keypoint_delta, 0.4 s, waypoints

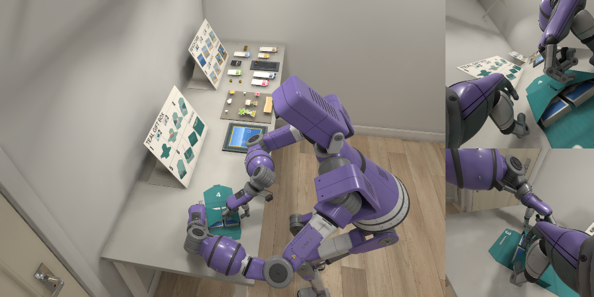R 7 1126 721, -6 98 -18, -98 -9 -19, 20, tips 17 22 107, 17 71 108, 6 43 74, -10 40 66. L -133 1128 737, -3 90 44, 6 44 -90, 20, tips 16 -22 106, 17 -70 108, 7 -43 75, -10 -40 66. Base. Camera 1163, -3 71 71, 100 4 0

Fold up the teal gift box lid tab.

R497494522493501501506502501t500505500i500495501m500500501r500500501 L503488484498497502496503492t501495499i501506500m500499500r500500501 B500500500
